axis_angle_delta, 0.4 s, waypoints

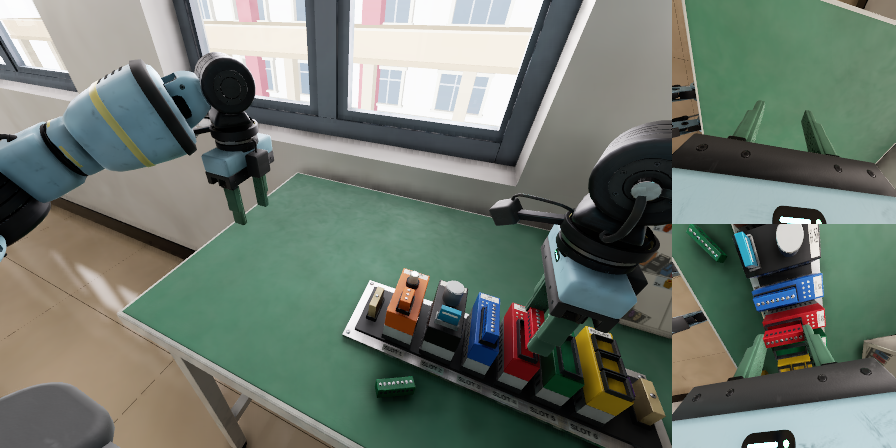R 517 -103 124, -1 1 -100, 100 -2 -1, 51. L 550 359 147, 1 0 -100, 100 -1 1, 53. Base. Camera 219 37 438, 73 34 -60, 42 -91 0

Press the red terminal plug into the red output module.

right position: 0.0 0.0 -0.8; rotation: 0.94 -0.34 0.00 0.7; gripper: 4.1
left position: 0.0 0.0 0.0
